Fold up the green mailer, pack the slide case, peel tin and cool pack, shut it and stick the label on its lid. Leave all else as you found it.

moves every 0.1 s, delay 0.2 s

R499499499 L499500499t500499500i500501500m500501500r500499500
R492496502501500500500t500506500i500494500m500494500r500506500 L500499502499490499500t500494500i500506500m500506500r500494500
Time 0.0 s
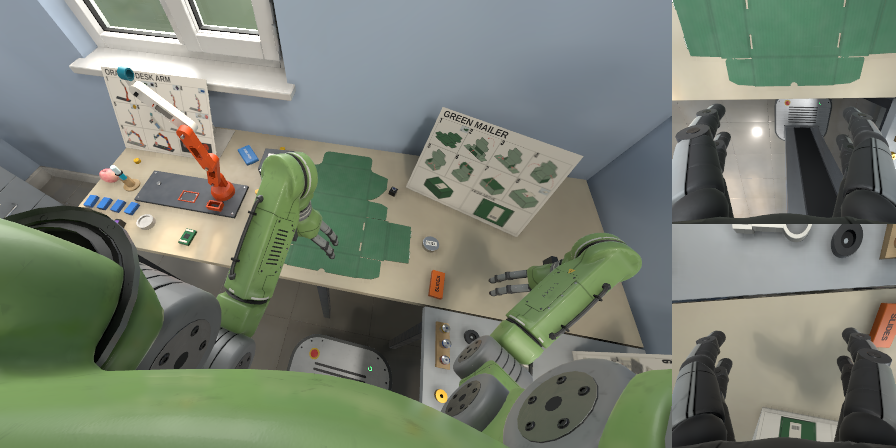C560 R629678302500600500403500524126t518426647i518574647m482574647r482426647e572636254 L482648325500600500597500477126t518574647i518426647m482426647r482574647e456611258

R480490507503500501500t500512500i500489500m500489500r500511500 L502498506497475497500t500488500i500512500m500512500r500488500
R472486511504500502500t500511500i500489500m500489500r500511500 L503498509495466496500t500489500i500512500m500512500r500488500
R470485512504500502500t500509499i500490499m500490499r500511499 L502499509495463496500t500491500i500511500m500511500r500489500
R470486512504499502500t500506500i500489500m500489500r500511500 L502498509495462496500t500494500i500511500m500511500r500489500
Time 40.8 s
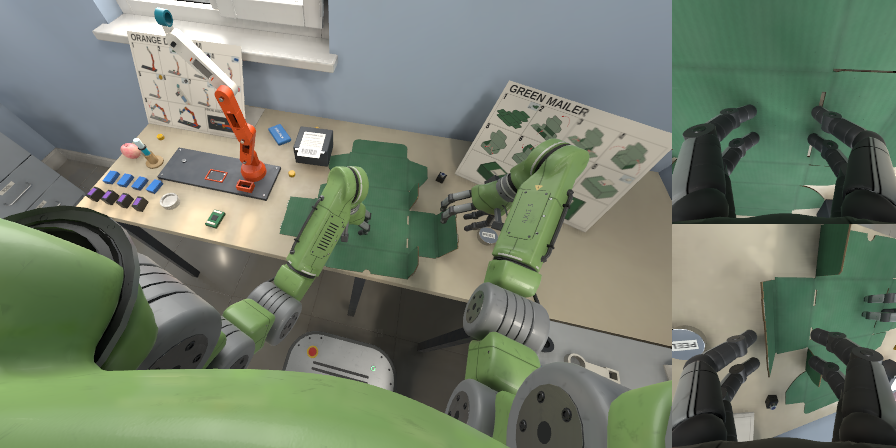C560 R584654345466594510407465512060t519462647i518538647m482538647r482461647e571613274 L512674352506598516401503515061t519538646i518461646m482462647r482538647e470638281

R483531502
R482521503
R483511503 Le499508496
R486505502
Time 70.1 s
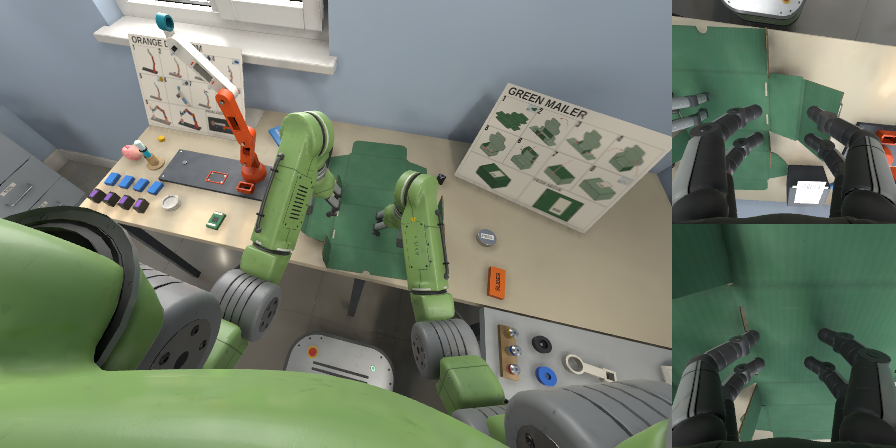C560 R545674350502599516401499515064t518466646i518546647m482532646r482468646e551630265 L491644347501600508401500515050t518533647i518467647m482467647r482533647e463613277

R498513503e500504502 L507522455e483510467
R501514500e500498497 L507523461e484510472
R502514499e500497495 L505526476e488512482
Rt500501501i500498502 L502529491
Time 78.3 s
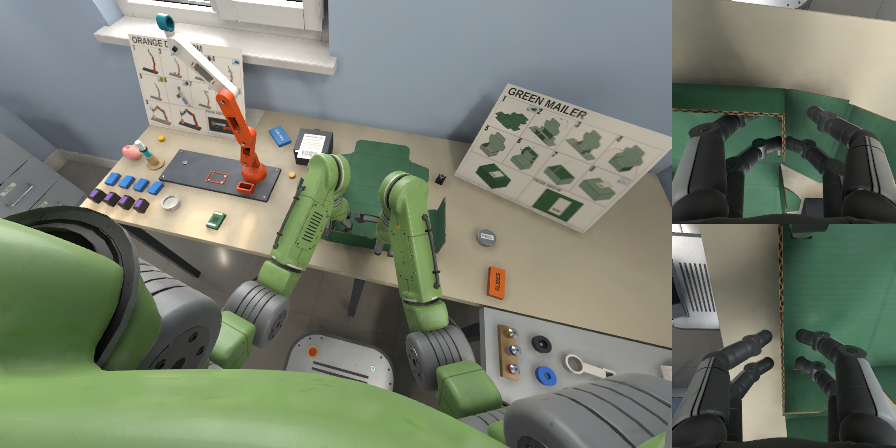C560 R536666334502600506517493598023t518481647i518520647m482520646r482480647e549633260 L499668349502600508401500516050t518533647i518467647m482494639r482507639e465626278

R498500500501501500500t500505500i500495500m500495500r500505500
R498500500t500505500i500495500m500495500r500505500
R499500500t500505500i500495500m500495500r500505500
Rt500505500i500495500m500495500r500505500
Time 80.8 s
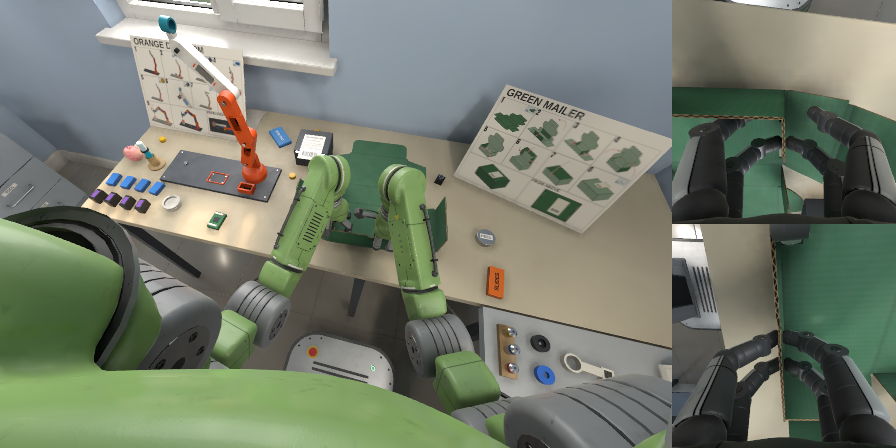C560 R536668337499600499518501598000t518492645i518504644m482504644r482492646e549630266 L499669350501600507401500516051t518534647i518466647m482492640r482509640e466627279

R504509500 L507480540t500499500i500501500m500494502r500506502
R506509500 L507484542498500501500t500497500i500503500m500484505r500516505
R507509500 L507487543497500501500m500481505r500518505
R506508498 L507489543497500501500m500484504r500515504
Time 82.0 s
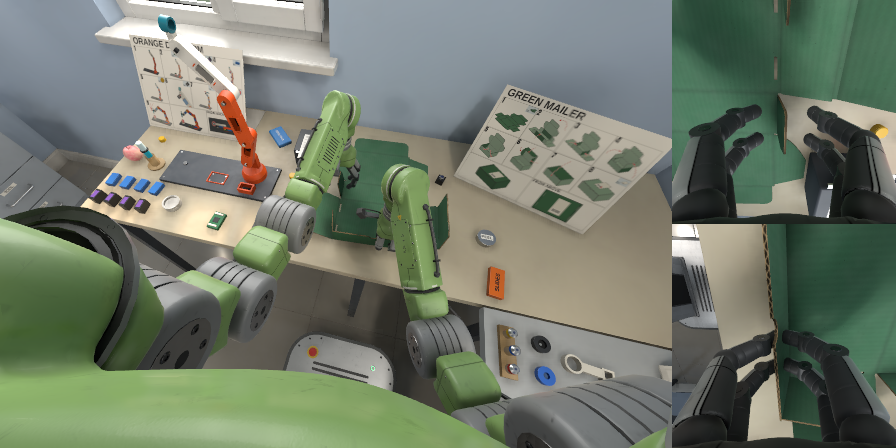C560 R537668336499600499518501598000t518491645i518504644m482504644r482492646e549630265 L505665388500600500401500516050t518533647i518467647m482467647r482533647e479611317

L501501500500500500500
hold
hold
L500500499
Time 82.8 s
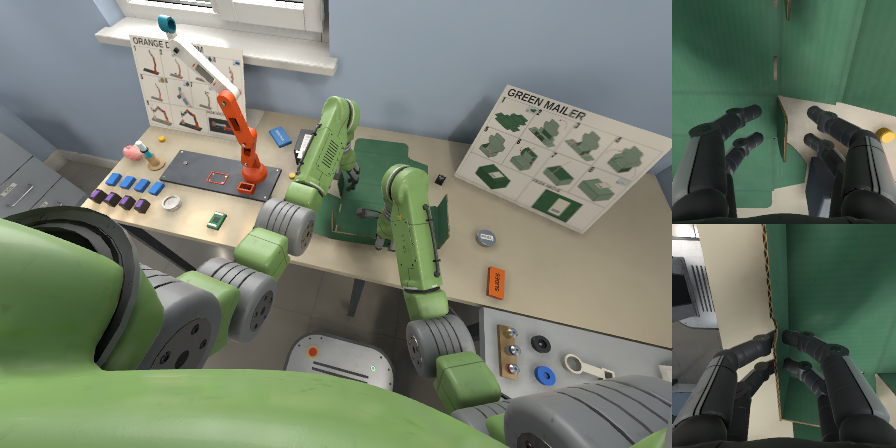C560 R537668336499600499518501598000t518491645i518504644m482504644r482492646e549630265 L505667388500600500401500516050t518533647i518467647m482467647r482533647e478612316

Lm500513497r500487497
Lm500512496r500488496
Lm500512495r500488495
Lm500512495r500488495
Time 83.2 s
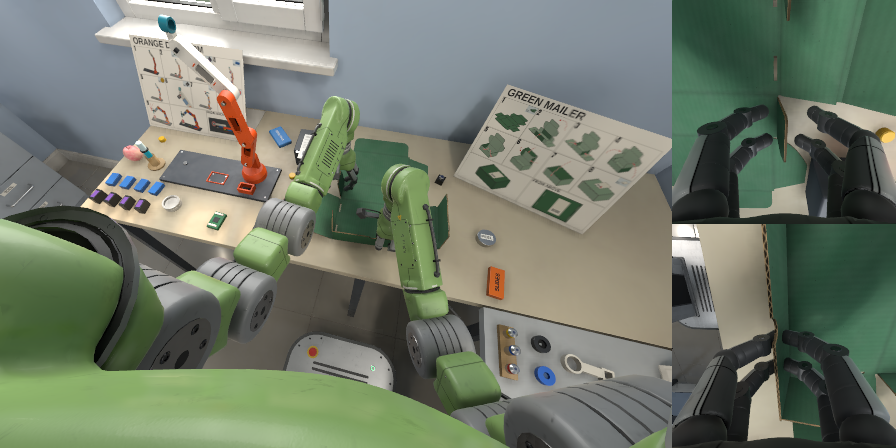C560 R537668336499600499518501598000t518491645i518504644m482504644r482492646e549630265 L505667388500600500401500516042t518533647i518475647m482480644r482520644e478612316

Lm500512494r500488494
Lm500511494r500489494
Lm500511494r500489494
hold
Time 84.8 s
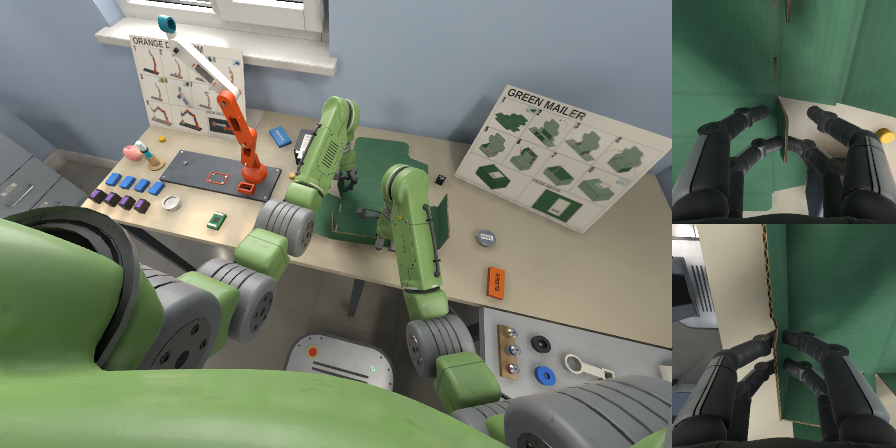C560 R537668336499600499518501598000t518491645i518504644m482504644r482492646e549630265 L505667388500600500401500516042t518533647i518475647m482493639r482507639e478612316

R504510504 L500492476
L497496473
R503510501 L496500472
L496505472
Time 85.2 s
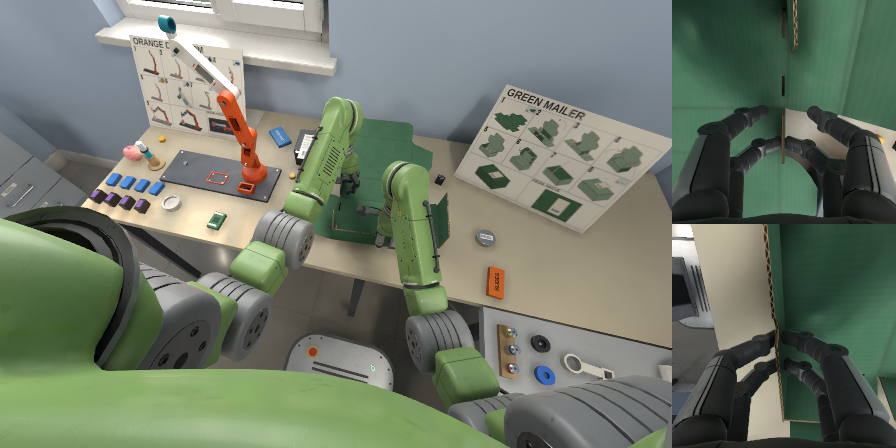C560 R537668338499600499518501598000t518491645i518503644m482504644r482492646e549630267 L506662380500600501401500516042t518533647i518475647m482493639r482507639e478614311

L497508473
L497512475
L497515477
L497515481
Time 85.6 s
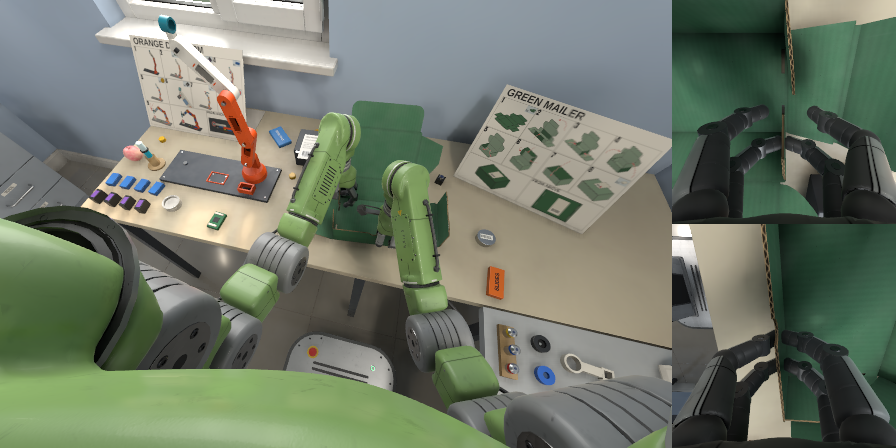C560 R538668339499600499518501598000t518491645i518503644m482504644r482492646e549630268 L504664369500600501401500516042t518533647i518475647m482493639r482507639e475619301

L498514486
L499509492
hold
hold
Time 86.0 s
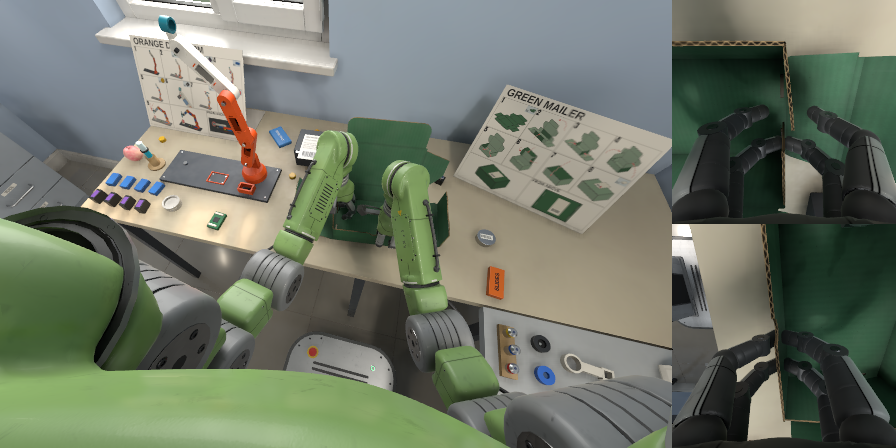C560 R538668339499600499518501598000t518491645i518503644m482504644r482492646e549630268 L503669362500600501401500516042t518533647i518475647m482493639r482507639e472623294

R502510501 L500504498
R503509502 L500506498
L500508498
L501507498
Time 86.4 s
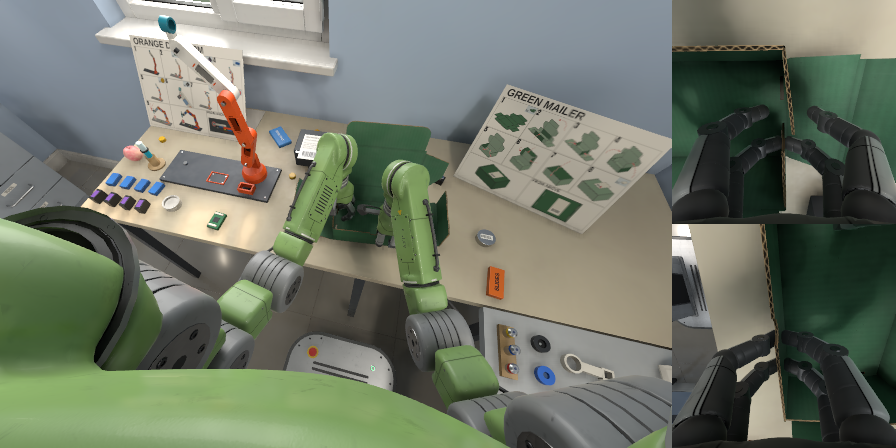C560 R538668339499600499518501598000t518490645i518503644m482505644r482492645e549630268 L503670362500600501401500516042t518533647i518475647m482493639r482507639e472624293

R502510499 L501505498
hold
hold
hold
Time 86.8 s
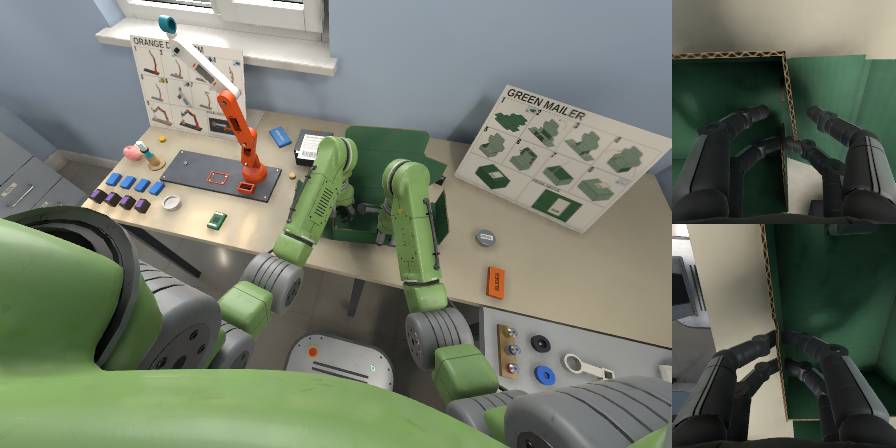C560 R538668340499600499518501598000t518490645i518503644m482505644r482493645e549630269 L503672361500600501401500516042t518533647i518475647m482493639r482507639e472625293

Lt500488501i500506501
Lt500481497i500513496
Lt500475491i500513496
Lt500475489i500513496
Lt500479489i500512495
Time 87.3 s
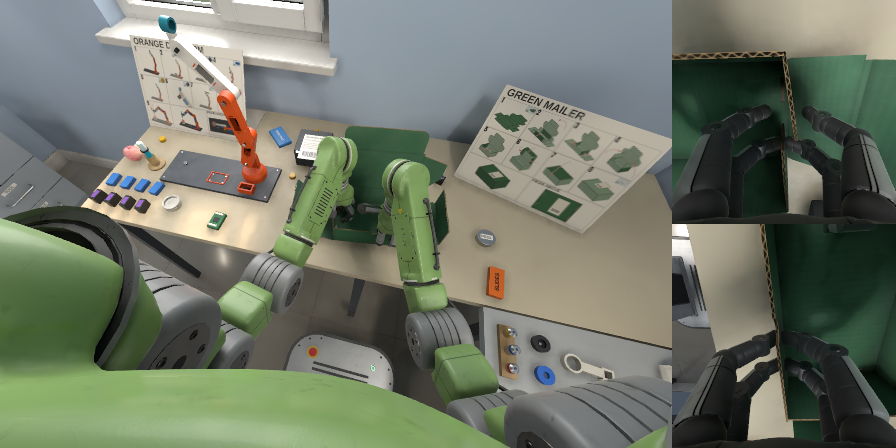C560 R538668340499600499518501598000t518490645i518503644m482505644r482493645e549630269 L503672361500600501401500516027t518523647i518480647m482493639r482507639e472625293

Lt500484492i500512495
Lt500484491
Li500513494
hold
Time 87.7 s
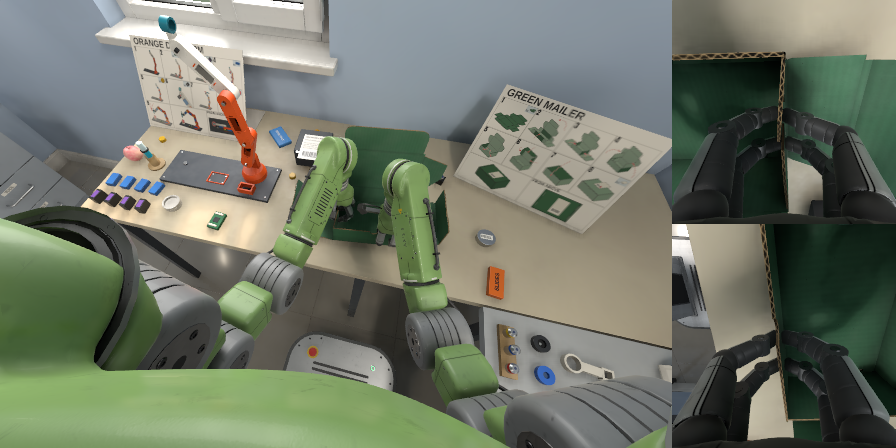C560 R538668340499600499518501598000t518490645i518503644m482505644r482493645e549630269 L503672361500600501401500516000t518502638i518488643m482493639r482507639e472625293

hold
R502507499t500516492i500481489m500479489r500523488
R502505499t500505498i500494497m500493497r500507497
R502502499t500499500i500501500m500501500r500499500
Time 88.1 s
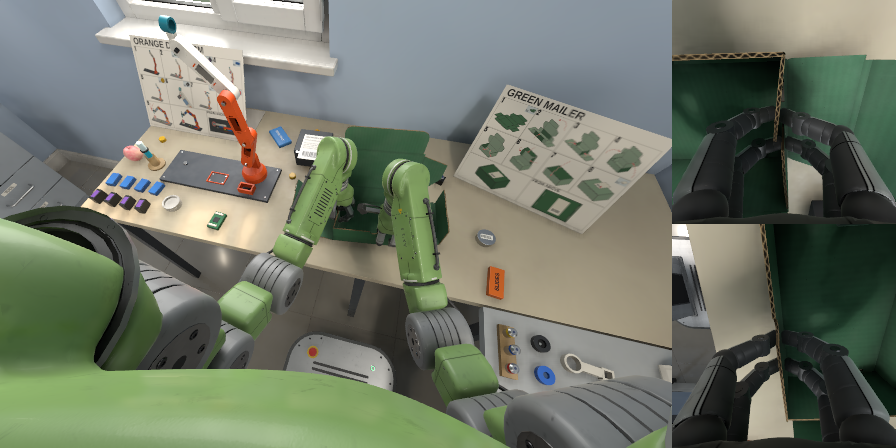C560 R538668340499600499518501598000t518490645i518503644m482505644r482493645e549630269 L503672361500600501401500516000t518500638i518486644m482493639r482507639e472625293

R502497499500499500500t500499500i500501500r500499500
R502481499502494501500t500498500i500501500m500501500r500499500
R502463499503488502500t500498500i500501500m500501500r500498500
R504459498504484502500t500494500i500509500m500508500r500493500
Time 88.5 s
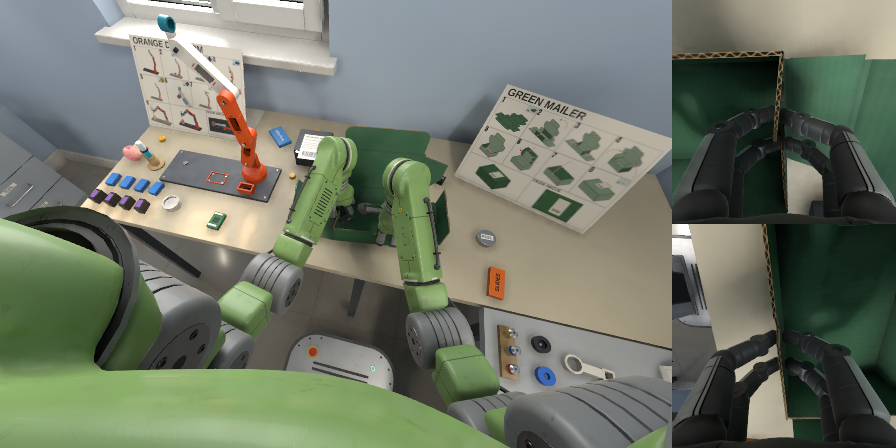C560 R538667339499600498516502599001t518488646i518506645m482508645r482490646e549629268 L503672361501600500401500516000t518500638i518486644m482493639r482507639e471625292

R508464498504483502500t500488501i500518501m500515501r500485500
R515476499504482502500t500483501i500522502m500520502r500482501
R521485500505481502500t500481501i500522502m500521502r500481501
R524491500505481503500t500481500i500520501m500521501r500481500
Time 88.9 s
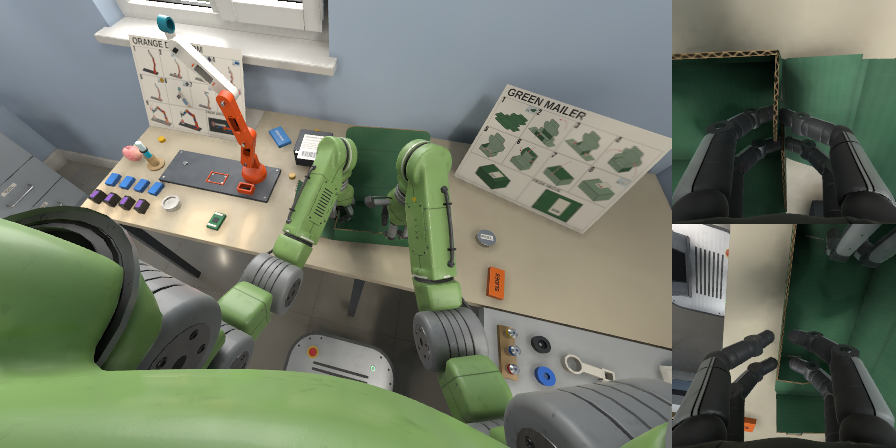C560 R541651339496600504493495600021t518479646i518517645m482517645r482481646e550621266 L503672361501600500401500516000t518499638i518486644m482493639r482507639e471625292

R524492500504482503500t500481500i500520500m500520500r500481500
R524493500504482502500t500481500i500520500m500520500r500481500
R524493500504481502500t500485500i500517500m500517500r500483500
R524493500505481502500t500492500
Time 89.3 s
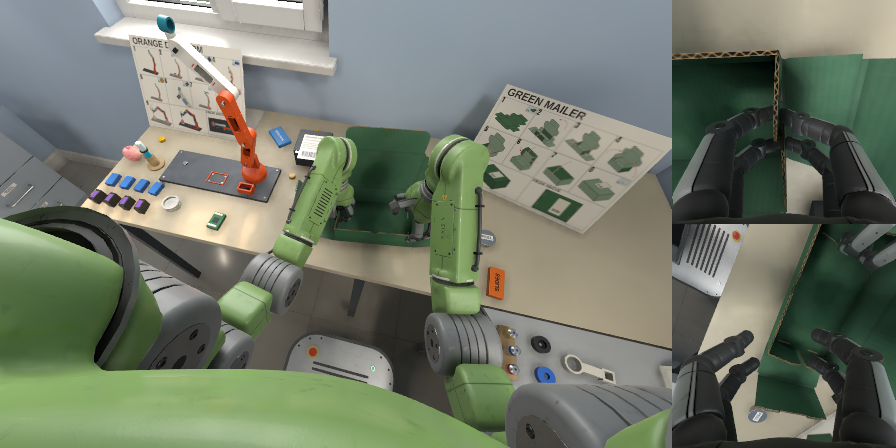C560 R550647339490599509466488593070t518455647i518541647m482541647r482458647e554619264 L503672361500600500401500516000t518499638i518486644m482493639r482507639e471625292

R523493501505482503500
R523494502505482503500
R522494504505481502500
R521495505504481502500
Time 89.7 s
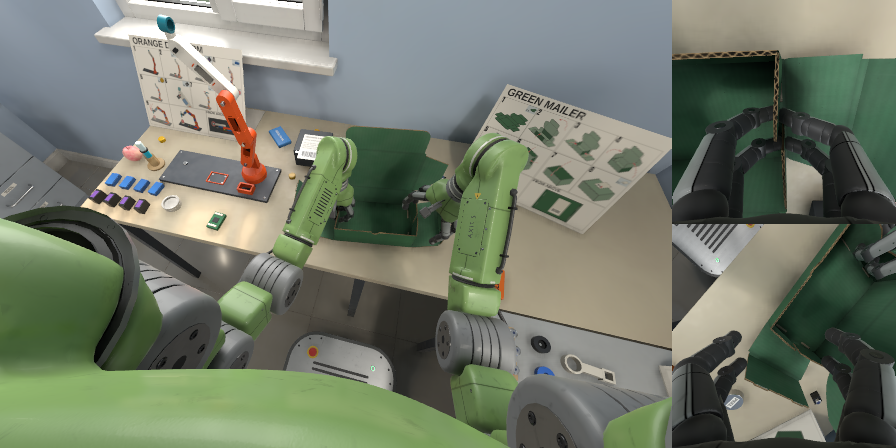C560 R560644340482598512443480579094t518445647i518555647m482555647r482445647e558616264 L503672361500600500401500516000t518499638i518486644m482493639r482507639e471625292

R520496507504482502500
R519497509505482502500
R518498510505482502500
R517498511505482503500
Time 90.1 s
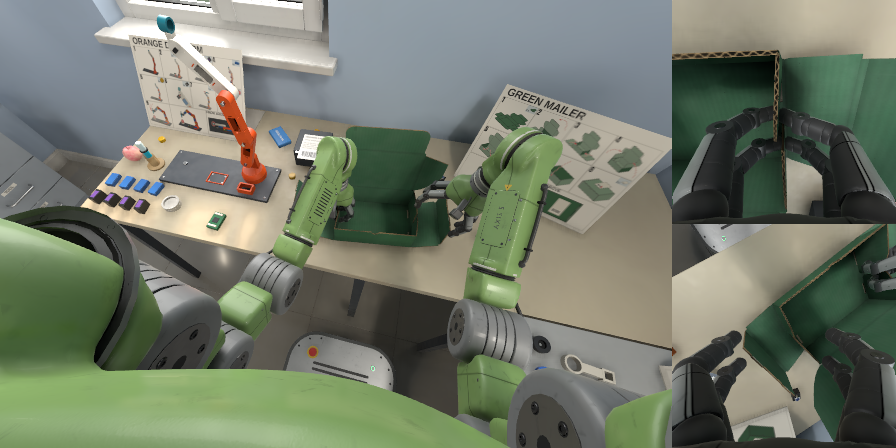C560 R569642343475596513424473559094t518445647i518555647m482555647r482445647e562613267 L503672361500600500401500516000t518499638i518486644m482493639r482507639e471625292

R517498512505482503500
R517499512505481502500
R516501512505481502500
R515507512505482502500
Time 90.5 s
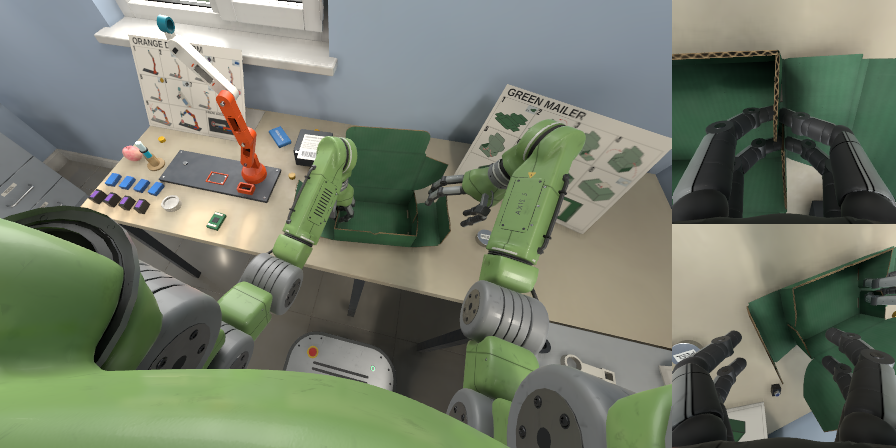C560 R576642348468594512413466534094t518445647i518555647m482555647r482445647e567609273 L503672361500600500401500516000t518499638i518486644m482493639r482507639e471625292

R515515511505485502500
R510528506503491501500
R505540501502497500500
R501545499
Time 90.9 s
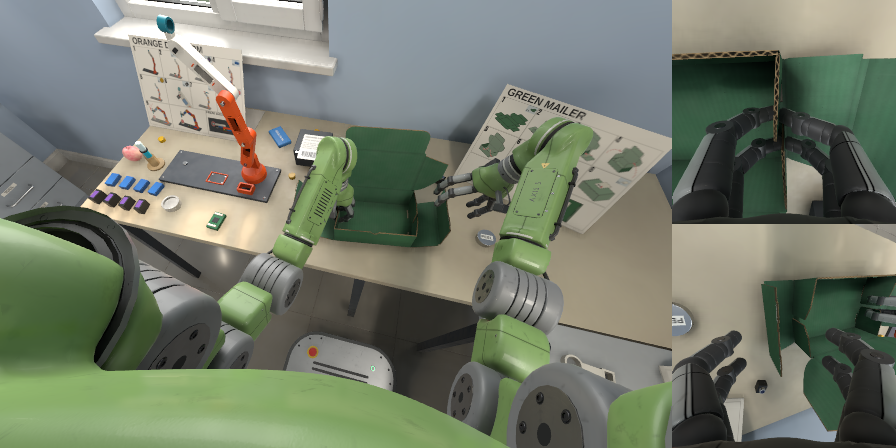C560 R583646353462592509408461509094t518445647i518555647m482555647r482445647e573605280 L503672360500600500401500516000t518499638i518486644m482493639r482507639e471625291

R500545499
R500541499
R500534499
R499520499
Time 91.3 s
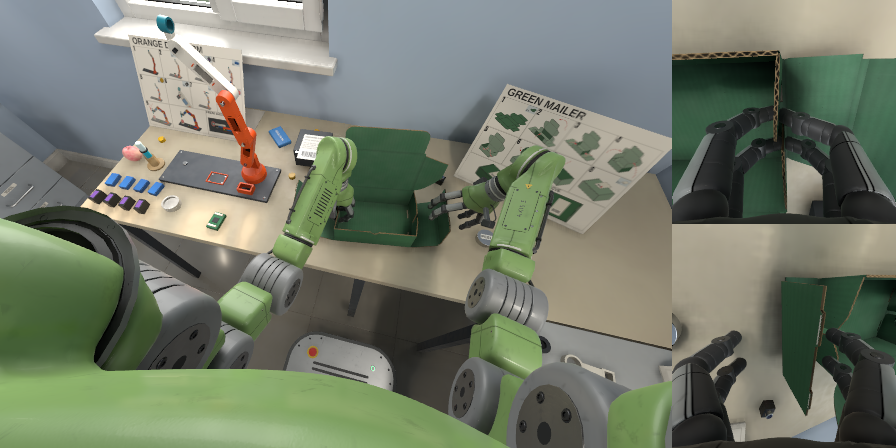C560 R584665353461592509408461507094t518445647i518555647m482555647r482445647e574614279 L503672360500600500401500516000t518499638i518486644m482493639r482507639e471625291

hold
hold
R493502499500500500500 L500503499
R487502501t501499500 L500505499
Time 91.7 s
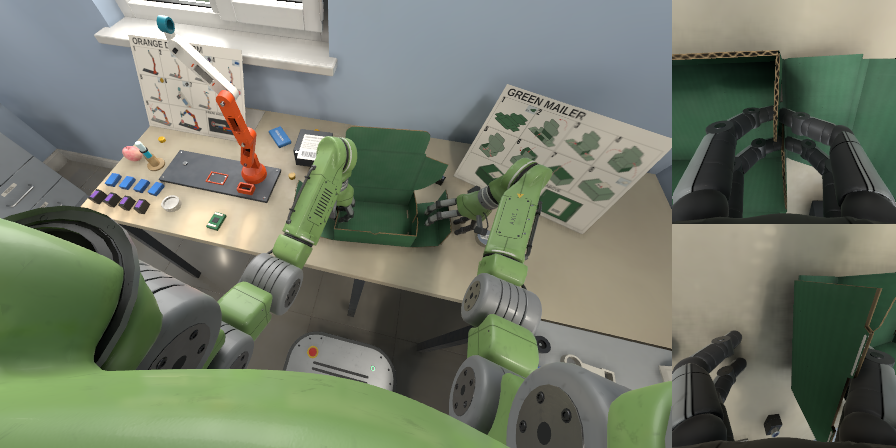C560 R584672354462592509408461508094t518445647i518555647m482555647r482445647e573618279 L503672361500600500401500516000t518499638i518486644m482493639r482507639e471625292

R483502501 L501506499
R483502501500500501500 L501506499501500500500
R483502502t500501500 L501507499
R483502502500499501500 L501508499
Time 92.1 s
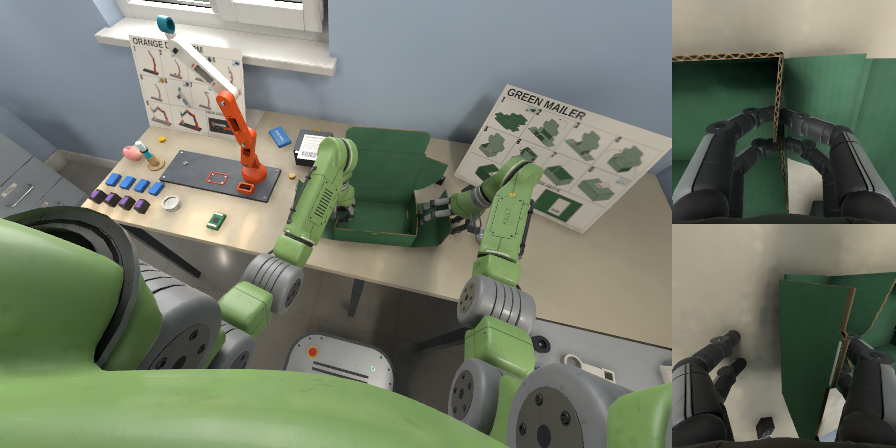C560 R579672355463592509408462508095t519444647i518555647m482555647r482445647e572618279 L503672361501600501401500516000t518499638i518486643m482493639r482507639e471625292

R483502502 L500508499
R482502502
R481502501
R480501501
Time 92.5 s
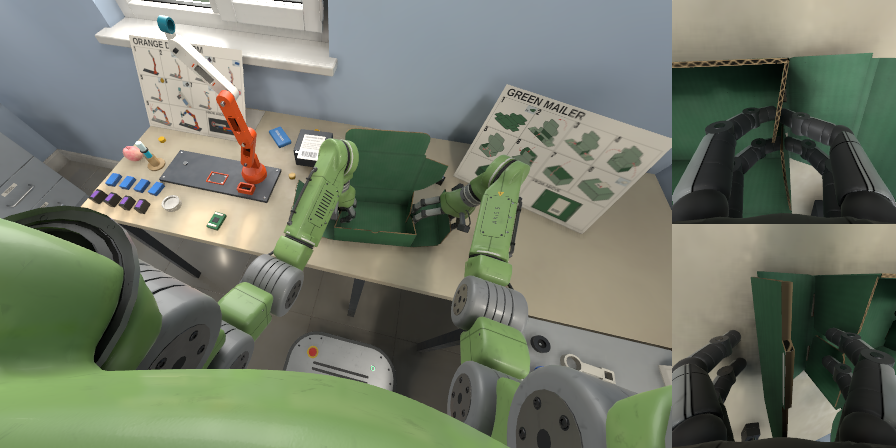C560 R573672356463592509408462507095t519444646i518555647m482555647r482445647e569619279 L504673361501600502401501516000t518499638i518486643m482493639r482507638e471626292

R482495501500501498500t499501500m500501499
R483489501499501493500i500501499
R483483501499501489500m500502499
R482482501499500489500
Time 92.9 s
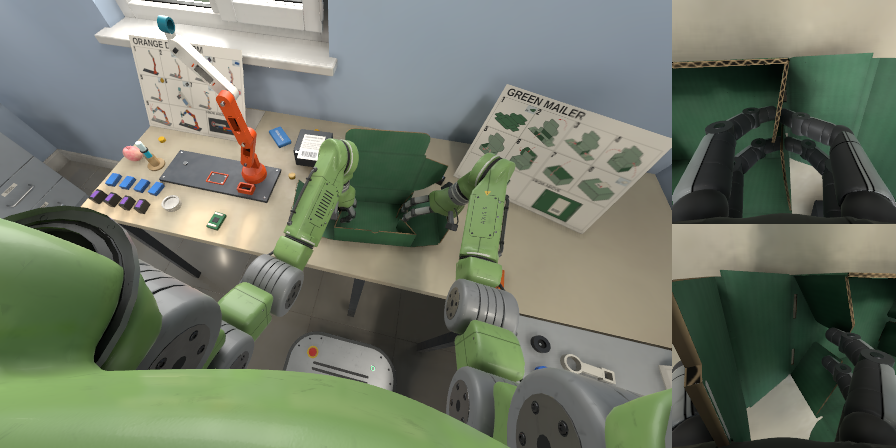C560 R566671356466594509407465507094t518444647i518555647m482554647r482445647e566620278 L504673361501600502401501516000t518499638i518486643m482493639r482507638e471626291

R481483502499500491500t501501500i500502500
R480486502499500494500i500501500m500501500
R480488502499500496500
R483490502500500497500i500499500m500500501
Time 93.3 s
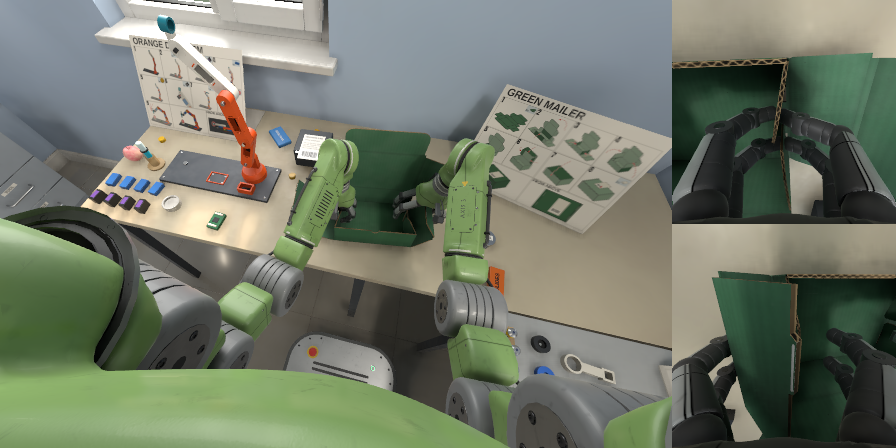C560 R559664357479598507403479508096t518444646i518556646m482556646r482445647e560618278 L504673361501600502401501516000t518499638i518486643m482493639r482507638e471626291

R501493500500500501500
R522496497500500506500m500499500
R536493496500500508500m500499500r500501500
R541488496501500508500
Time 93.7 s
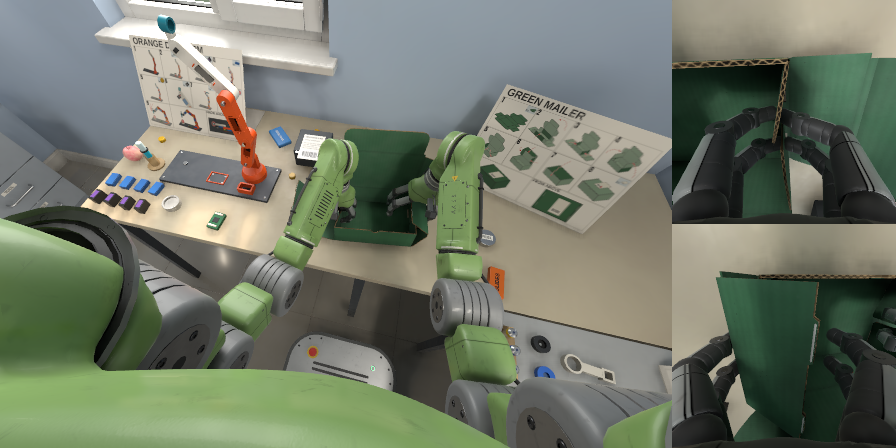C560 R557661357480598507402480508095t519444646i518556646m482556647r482444647e558617279 L504673361501600502401501516000t518499638i518486643m482493639r482507638e472626291

R539479496501500506500
R534472496500500505500
R530466497500499503500
R528467497500499502500
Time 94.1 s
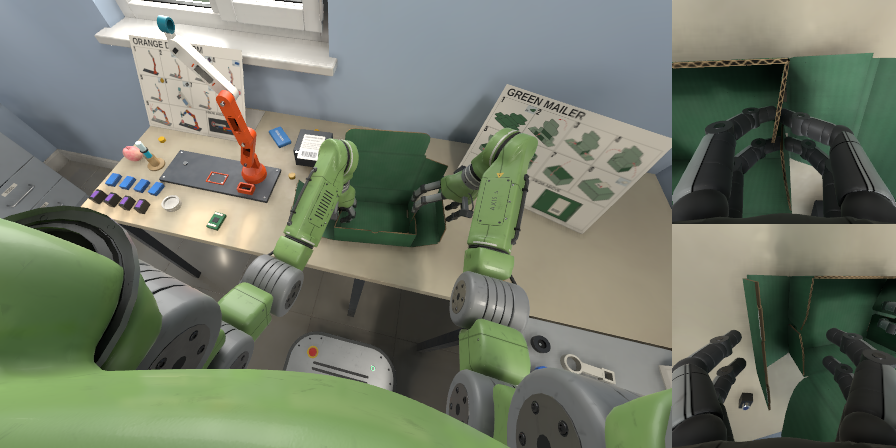C560 R572654356470595508405469508095t519445646i518556646m482556647r482444647e566614279 L504673361501600502401501516000t518499638i518486643m482493639r482507638e471626291

R534477497500500499500
R537490496499500497500
R525497497
R509499499
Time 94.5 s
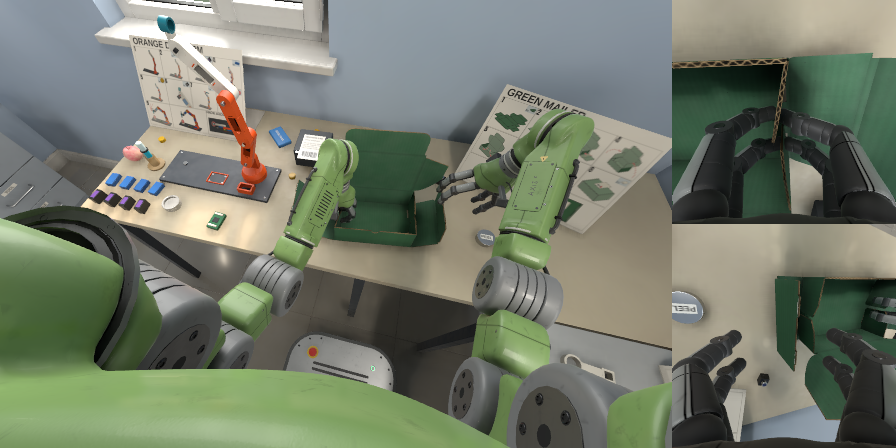C560 R587643354468594509406468507094t519445646i518556646m482556647r482444647e573605282 L504673361501600502401501516000t518499637i518486643m482493639r482507638e471626291

hold
hold
hold
R499500500
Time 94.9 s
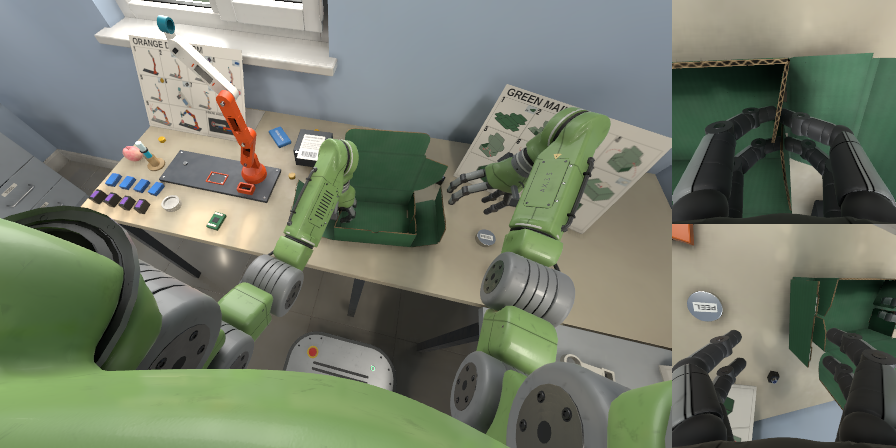C560 R591642354469595508405469507094t519445646i518556646m482556647r482444647e576602283 L504673361501600502401501516000t518499638i518486643m482493639r482507638e471626291

R499500500
R498499500
R498499500
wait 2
R502502499501500500500t500505500i500493500m500495500r500505500
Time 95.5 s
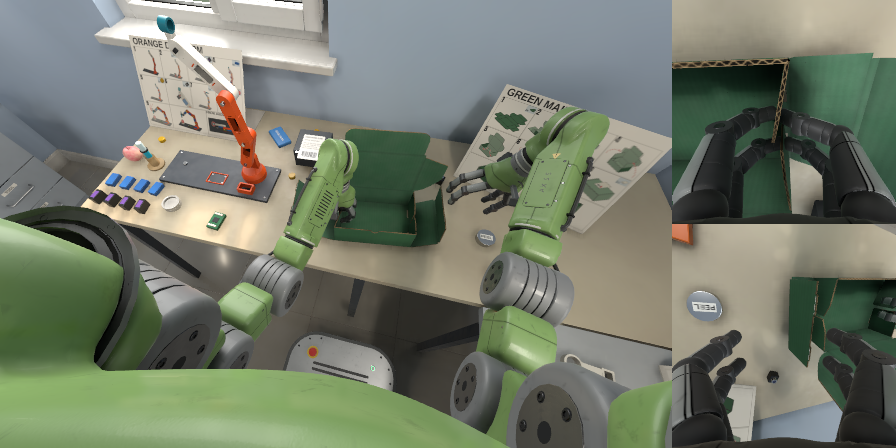C560 R591642354470595508405469507094t519445646i518556646m482556647r482444647e576602283 L504673361501600502401501516000t518499638i518486643m482493639r482507638e471626291

R505504497502500501500t500510500i500488500m500489500r500511500
R506506496t500511500i500487500m500488500r500512500
R506506497501500502500i500488500m500488500r500512500
R506506497502500502500t500505500i500495500m500495500r500505500
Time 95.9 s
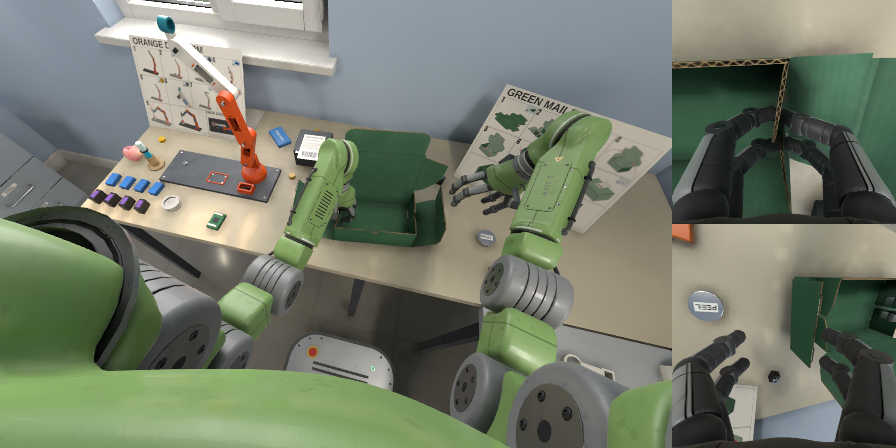C560 R592644353469595509405468507080t519452646i518548646m482549647r482451647e576603282 L504673361501600502401501516000t518499638i518486643m482493639r482507638e471626291

R505509497t500504500i500495500m500495500r500505500
R502526498t500505500i500498500m500496500r500504500e499512495
R499544499500500498500t500502500i500489499m500488499r500512499
R498554500500500497500t500501500i500499500m500498500r500502500
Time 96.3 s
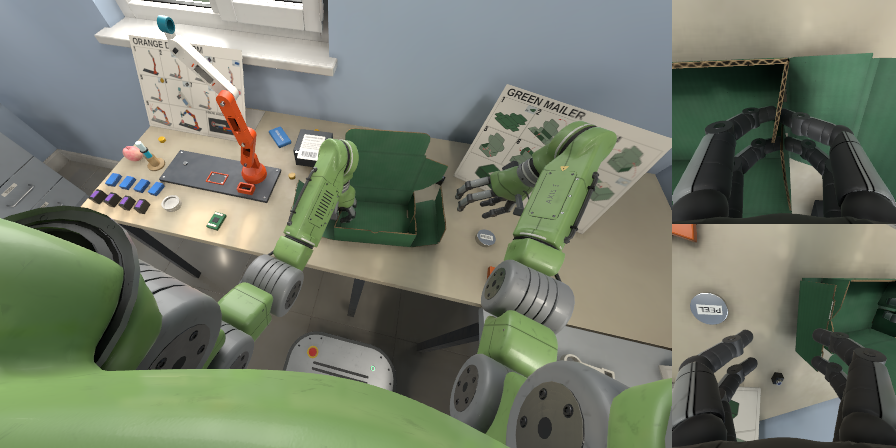C560 R595648352467594511406466506065t519459646i518539646m482541647r482459647e577606281 L504673361501600502401501516000t518499638i518486643m482493639r482507638e471626291

R495553500500501496500t500505500i500494500m500494500r500506500
R485542501500501493500t500501500i500504500m500504500r500496500
R475528502500501491500i500503500m500503500
R471509502501500496500
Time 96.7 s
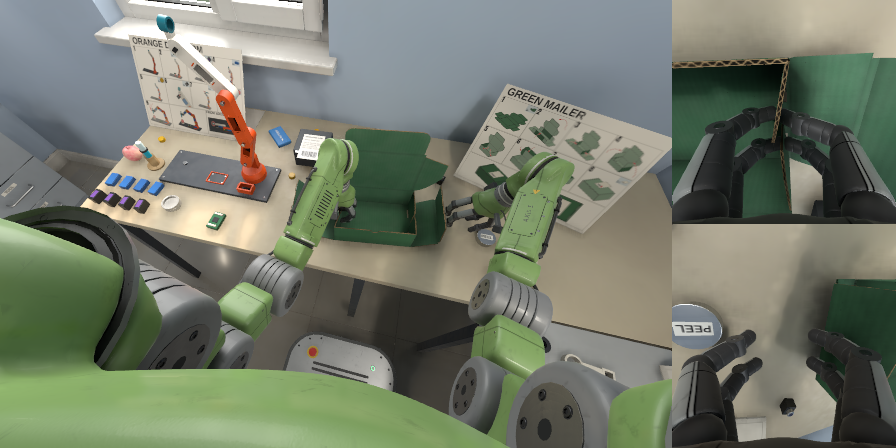C560 R593669352471595510405470507055t519463646i518534646m482534646r482466647e575615279 L504672361501600502401501516000t518499638i518486643m482493639r482507638e471626291

R469495502501500504500i500505501
R469488503500500507500m500505500
R471482503501499507500m500504500
R475479502501499505500m500504500
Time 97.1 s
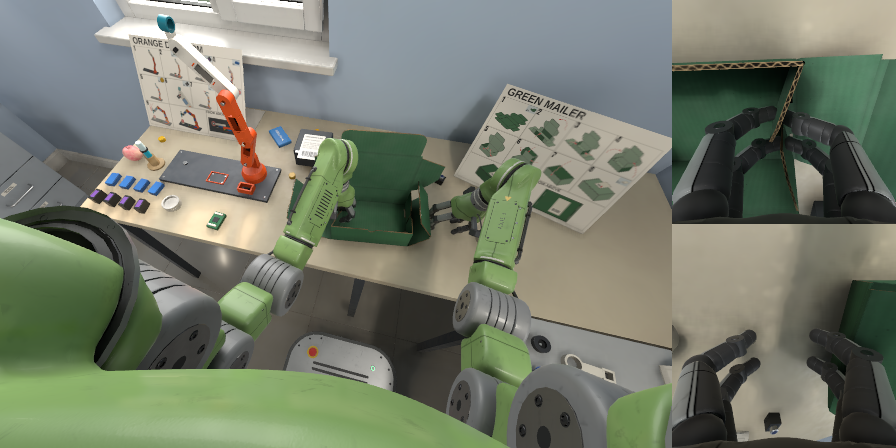C560 R582671353472595511404472507059t519462646i518537646m482536646r482462646e570620276 L504672361501600502401501516000t518499638i518486643m482493639r482507639e471626292

R479477502
R478477502
R475482502m500502500
R472494501500500500500i500504500m500503501
